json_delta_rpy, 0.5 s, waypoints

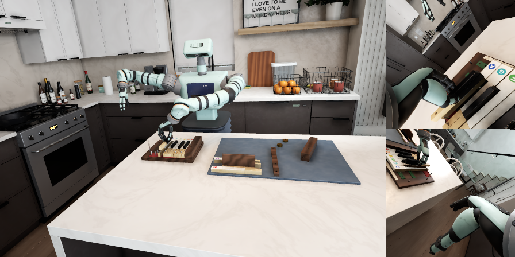R 408 -392 1121, 0 0 -100, 97 25 0, 81, tips 13 -10 103, 20 89 104, 5 90 105. L 577 -66 996, -1 -4 -100, -2 100 -4, 6, tips 12 -29 104, 20 -48 105, 5 -48 105. Base. Camera 1664 453 1450, -90 -30 -33, -29 95 -8

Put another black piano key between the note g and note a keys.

{"right": {"position": {"x": 0.0, "y": 0.1, "z": 0.1}, "thumb": {"thumb_x": -0.3, "thumb_y": -0.1, "thumb_z": -0.6}, "index": {"index_x": 0.1, "index_y": 0.1, "index_z": 0.0}, "middle": {"middle_x": 0.4, "middle_y": 0.2, "middle_z": -0.2}}, "left": {"position": {"x": 0.3, "y": 3.4, "z": -4.5}, "rotation": {"roll": 0.8, "pitch": -0.5, "yaw": 0.8}, "grip": 0.00, "thumb": {"thumb_x": 0.6, "thumb_y": -10.0, "thumb_z": -3.1}, "index": {"index_x": -1.0, "index_y": 4.9, "index_z": -1.8}, "middle": {"middle_x": -0.1, "middle_y": 6.0, "middle_z": -3.0}}, "base": {"forward": 0.0, "left": -0.1, "turn_left": 0.0}}
